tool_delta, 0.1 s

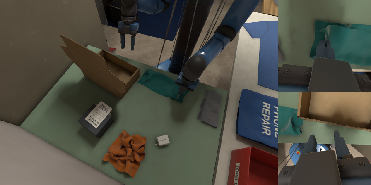R -75 552 579, -10 90 -41, -97 0 24, 44. L 214 661 357, 0 100 1, -85 -1 53, 3. Base. Camera 702, -2 88 47, 100 2 0

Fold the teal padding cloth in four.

R500500500 L500498503500500500502 B500500500
